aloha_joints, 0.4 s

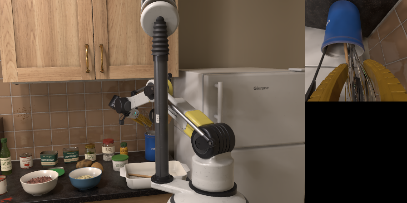R joints -68 65 108 -54 90 83, 515 630 212, 74 -31 -59, 32 94 -10, 36. Torso joints 230. Camera -989 -427 625, 82 55 -15, 56 -83 -2
[-1.180, 1.140, 1.888, -0.935, 1.576, 1.449, 0.32, 0.230]

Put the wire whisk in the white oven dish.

[-1.187, 1.054, 1.930, -0.948, 1.520, 1.437, 0.00, 0.230]
